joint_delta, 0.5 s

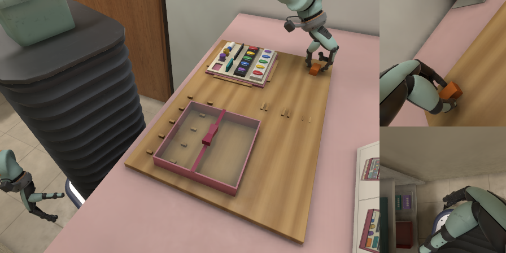R joints -27 13 -20 63 -142 0 -78, 135 -235 552, 67 57 -47, -5 -60 -80, 81, tips 13 -10 103, 18 89 104, 3 90 105. L joints 22 55 -16 65 70 -51 17, 516 528 838, 0 0 -100, -99 -14 0, 16, tips 12 -20 104, 13 -59 105, 6 -37 63. Torso joints 316. Base. Camera 661 -176 1255, -47 48 -74, 74 68 -2

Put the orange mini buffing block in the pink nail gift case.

Rt500500500i500500500m500500500 L500500500500500500500492t500496500i500507500m500500499 B500500500
